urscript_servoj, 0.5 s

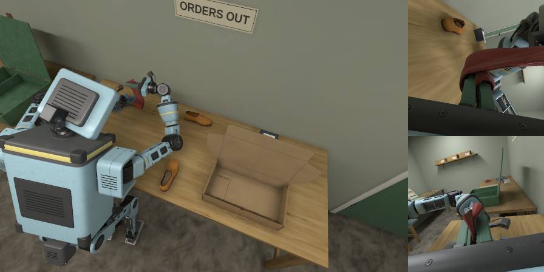R joints 94 28 -26 88 124 -69 -46, 568 -87 325, -4 100 3, 100 4 1, 4. L joints 120 24 -91 90 -29 24 173, 552 -111 180, 3 -98 -21, -49 -20 85, 4. Torso joints 319. Base. Camera -269 -641 1071, 60 6 -79, 19 -98 6
servoj([1.6364, 0.4821, -0.4578, 1.5285, 2.1647, -1.1970, -0.7962]) # right
rq_move(245) # right
servoj([2.0944, 0.4226, -1.5829, 1.5754, -0.4984, 0.4222, 3.0273]) # left
rq_move(246) # left
set_torso([0.319])
set_base([0.000, 0.000, 0.0000])

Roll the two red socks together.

servoj([1.6484, 0.4835, -0.4554, 1.5207, 2.1660, -1.2028, -0.7901]) # right
rq_move(254) # right
servoj([2.1161, 0.4225, -1.6041, 1.5760, -0.4410, 0.4155, 3.0302]) # left
rq_move(255) # left
